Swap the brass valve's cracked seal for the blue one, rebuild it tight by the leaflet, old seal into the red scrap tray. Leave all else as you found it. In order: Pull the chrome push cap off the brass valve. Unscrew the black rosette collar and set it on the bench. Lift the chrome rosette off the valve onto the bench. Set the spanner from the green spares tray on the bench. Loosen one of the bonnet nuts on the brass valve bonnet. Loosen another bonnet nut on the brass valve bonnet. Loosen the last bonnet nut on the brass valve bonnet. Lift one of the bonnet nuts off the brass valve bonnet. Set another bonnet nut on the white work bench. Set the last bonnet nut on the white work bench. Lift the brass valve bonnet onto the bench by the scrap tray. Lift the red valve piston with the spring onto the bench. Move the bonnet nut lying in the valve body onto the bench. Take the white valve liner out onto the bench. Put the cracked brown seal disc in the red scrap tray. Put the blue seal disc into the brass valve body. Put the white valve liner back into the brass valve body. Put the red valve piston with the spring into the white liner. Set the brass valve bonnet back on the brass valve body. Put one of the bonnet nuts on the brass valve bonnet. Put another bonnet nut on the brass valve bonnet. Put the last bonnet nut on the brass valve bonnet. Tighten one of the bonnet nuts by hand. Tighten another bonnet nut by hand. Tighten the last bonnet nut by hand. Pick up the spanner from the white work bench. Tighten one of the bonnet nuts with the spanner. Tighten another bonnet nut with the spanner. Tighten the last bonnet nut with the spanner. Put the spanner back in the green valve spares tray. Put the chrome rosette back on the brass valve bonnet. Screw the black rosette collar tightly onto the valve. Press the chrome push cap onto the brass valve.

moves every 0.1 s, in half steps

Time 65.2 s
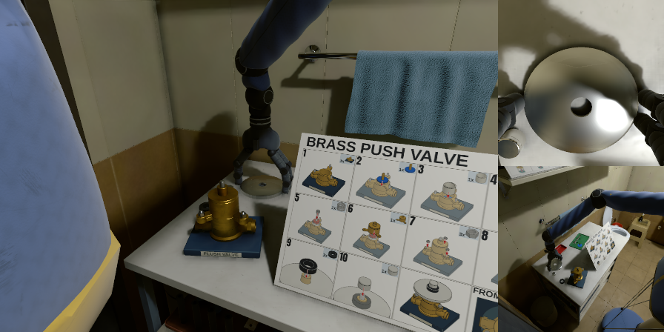C525 R503613467500600500594500465131t500422677i515576678m485576679e541467382

Rt500492500i500509500m500509500
Rt500492500i500510500m500510500
Rt500492499i500508499m500508499
Rt500495499i500504499m500505499
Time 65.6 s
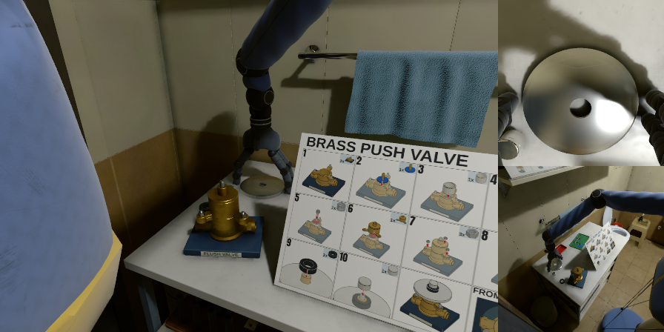C525 R503613467500600500594500466150t500414677i515586678m485587678e541467382

hold
Rt500499499
Rt500503501i500499501m500499501
Rt500509502i500494502m500494502
